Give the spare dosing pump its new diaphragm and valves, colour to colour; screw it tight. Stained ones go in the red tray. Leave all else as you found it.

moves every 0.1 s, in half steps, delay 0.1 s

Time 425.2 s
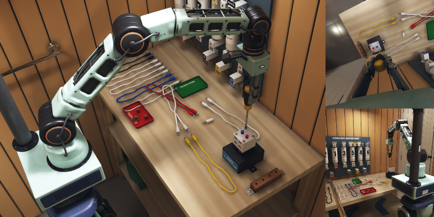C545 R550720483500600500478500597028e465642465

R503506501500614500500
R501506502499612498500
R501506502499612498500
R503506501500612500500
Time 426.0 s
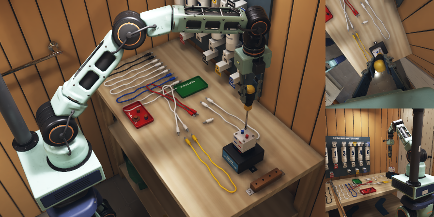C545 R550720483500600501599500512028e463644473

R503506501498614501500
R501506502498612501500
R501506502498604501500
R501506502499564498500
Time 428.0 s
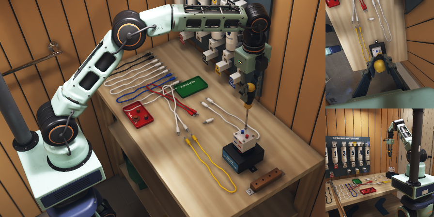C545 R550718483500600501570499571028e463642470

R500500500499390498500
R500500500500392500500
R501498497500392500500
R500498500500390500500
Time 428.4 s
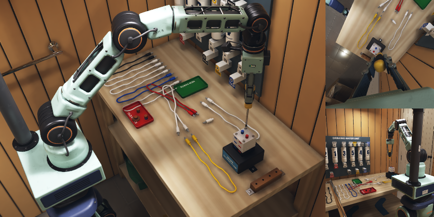C545 R550718483500600500495500600028e464641466

R500500500500390500500
R500500500500388500500
R500500500500390500500
R500500500499390498500e500498489
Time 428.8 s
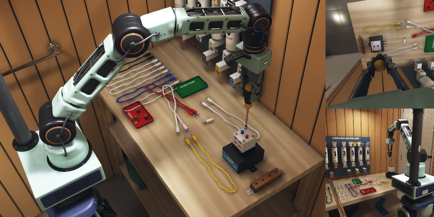C545 R550718483500600500429500570028e465641463

R500500500499390498500
R500500500500390500500
R500500500500390500500
R501502502500390500500
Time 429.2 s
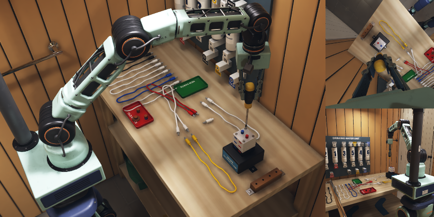C545 R551718483500600500401500485028e465642459

R501504502500396500500
R500512500500436500500
R500516500502484499500
R500510500502544499500
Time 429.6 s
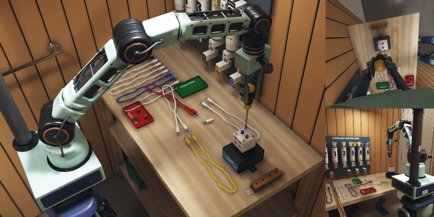C545 R550720483500600500420501441028e466642456

R501508502500590500500
R501508502500608500500
R501506502500610500500
R503506501500612500500
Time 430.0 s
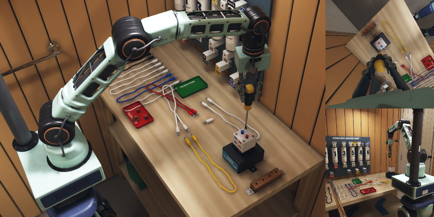C545 R550720483500600500400500510028e465642460

R503506501500612500500
R501506502500610500500
R503506501500614500500
R503506501500614500500
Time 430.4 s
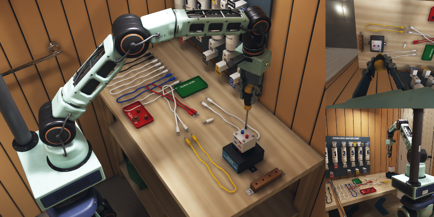C545 R550720483500600500440500580028e465642464

R503506501500614500500
R503506501499612498500
R503506501499612498500
R503506501500614500500
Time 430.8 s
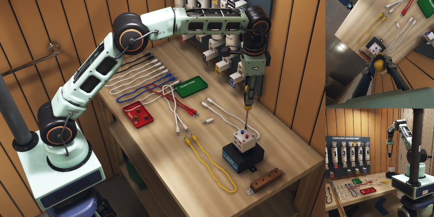C545 R550720483500600500509500600028e464642466

R503506501500614500500
R503506501499614498500
R503506501499614498500
R503506501500614500500
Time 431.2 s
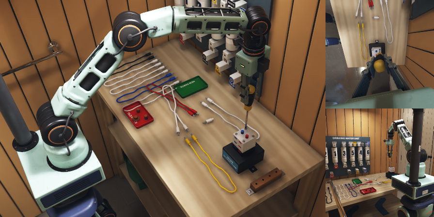C545 R550720483500600501586500551028e463643471

R503506501500612500500
R503506501498612501500
R503506501498612501500e496512530
R503506501498612501500
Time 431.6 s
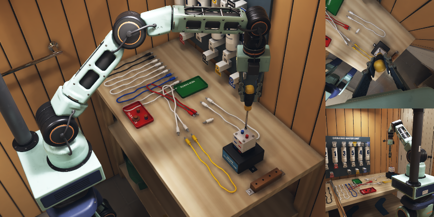C545 R550720483500600501598501481028e463645474

R501506502497606499500
R501506502497568499500
hold
R502506499500506500500
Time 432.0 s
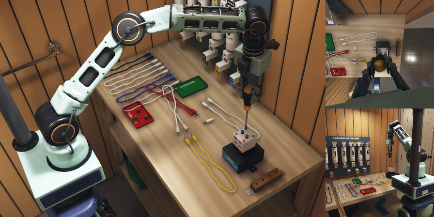C545 R550720483500600500570500429028e463646479

hold
hold
R502494499
R500486500500492500500
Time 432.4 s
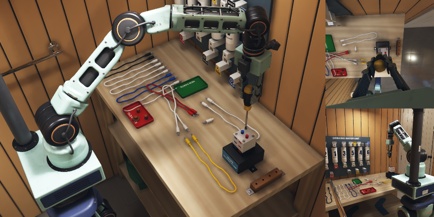C545 R550720483500600500569500428028e463646479

R500484500499454498500
R498492501499412498500
R500498500500394500500
R500500500500390500500
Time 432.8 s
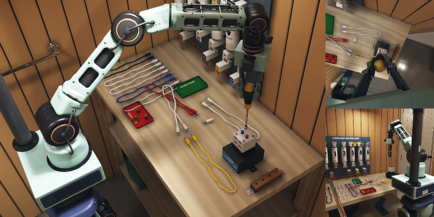C545 R550718483500600500597500475028e463645476

R500500500502390499500
R497500499500392500500
R499498498500390500500
R500498500499390498500
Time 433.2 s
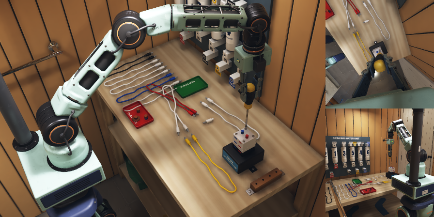C545 R550718483500600500583500555028e463643472

R500500500499392498500
R498500501500390500500
R499500498500390500500
R501500497500390500500
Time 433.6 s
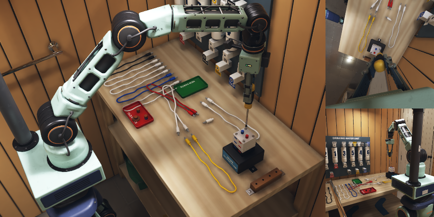C545 R550718483501600500515500599028e463642467

R500498500500390500500
R500498500500388500500
R500500500500390500500
R500500500500390500500
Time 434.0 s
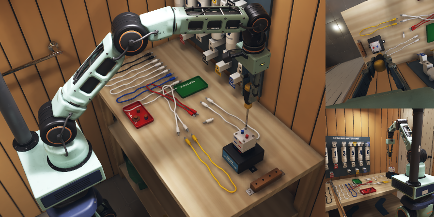C545 R550718483500600500445500583028e464641464

R502500499500392500500
R500500500500388500500
R500500500500390500500
R501500502500390500500
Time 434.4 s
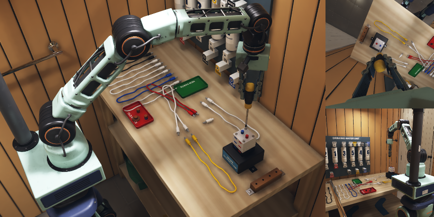C545 R550718483500600500400500505028e465642459

R501502502502390499500
R500506500502396499500
R500510500500436500500
R500516500500486500500
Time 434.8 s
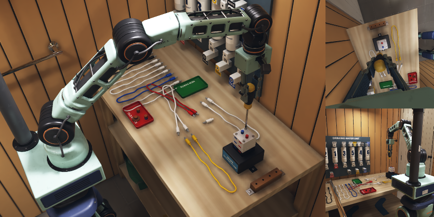C545 R551719483500600500420500440028e467642456

R501512502500542500500
R500508500500588500500
R501508502500610500500
R501508502500614500500
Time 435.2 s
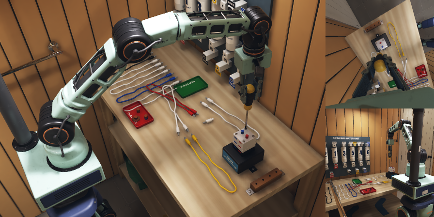C545 R550720483500600501402500479028e466642457

R501508502500612500500
R503506501500612500500
R503506501500614500500
R503506501500612500500
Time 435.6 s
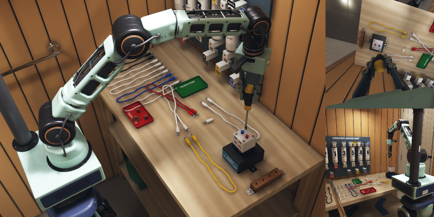C545 R550720483500600500425500566028e465642462

R503506501500614500500
R503506501500612500500
R503506501500610500500e492502527
R501506502499612498500
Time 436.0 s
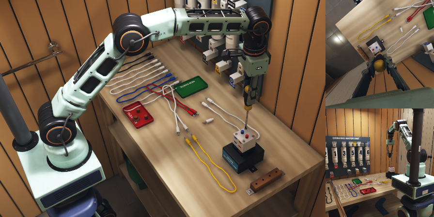C545 R550720483499600501498499600028e464643467

R501506502499614498500
R503506501500614500500
R504506500500614500500
R503506501500614500500
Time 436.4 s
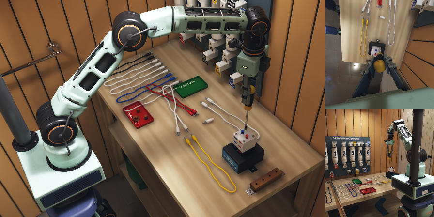C545 R550720483499600501574500568028e464644471

R503506501499612498500
R503506501499614498500
R503506501498612501500
R503506501500612500500
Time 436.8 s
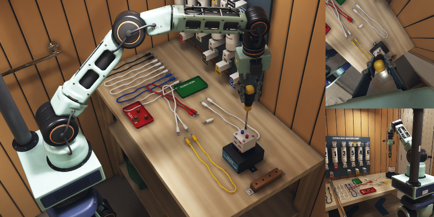C545 R550720483500600501600500490028e463645475

R503506501500612500500
R503506501498604501500
R503506501497566499500
hold
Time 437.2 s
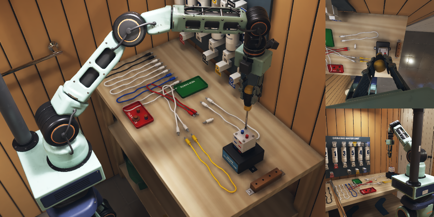C545 R550720483500600500571500429028e463646479

hold
R502506499500502500500
hold
hold
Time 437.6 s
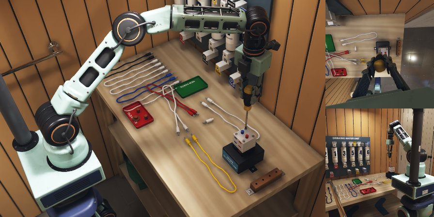C545 R550720483500600501569501428028e463646479

R503480501
R500458496499498498500
R492462473499484498500
R482486449500470500500
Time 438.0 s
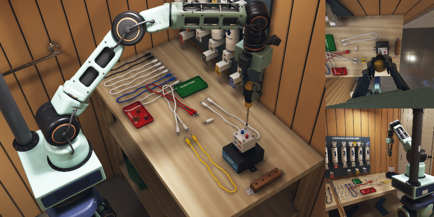C545 R550715482501600500571500430028e462645478

R483498436500466500500
R482500440500460500500
R489500465500436500500
R497500488498410501500
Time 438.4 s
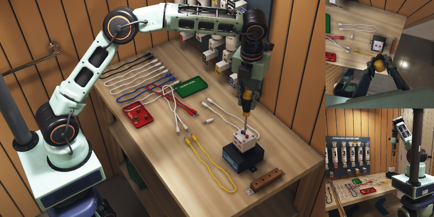C545 R547714469501600501592500461028e458639471

R500500500498398501500
R498498501500398500500
R497498499502398499500
R499500498502398499500
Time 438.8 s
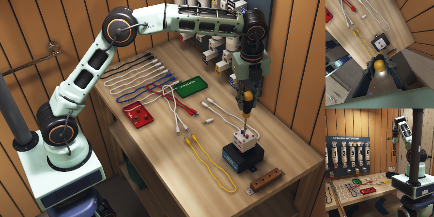C545 R546714469500600500593500537028e459637467

R502500499499398498500
R500500500499398498500
R500500500500398500500
R499500498500396500500
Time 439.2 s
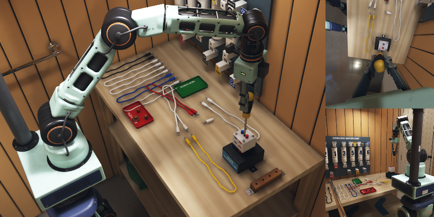C545 R547714469500600500540500592028e459636463

R499500498500394500500
R500498500500396500500
R502498499500396500500
R502500499500398500500
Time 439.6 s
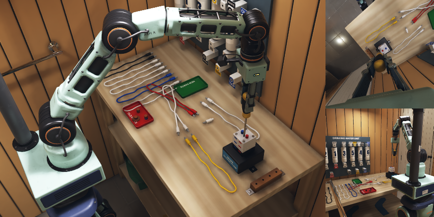C545 R547714468500600500472500596028e459636459

R500500500499396498500
R500500500501396497500
R500498500500398500500
R500500500500398500500
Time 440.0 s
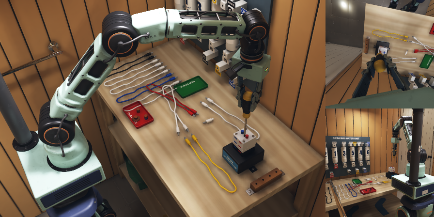C545 R547714468501600500412500548028e459635455

R501502502500396500500e502502490
R500502500500396500500
R501502502500396500500
R500504500500398500500
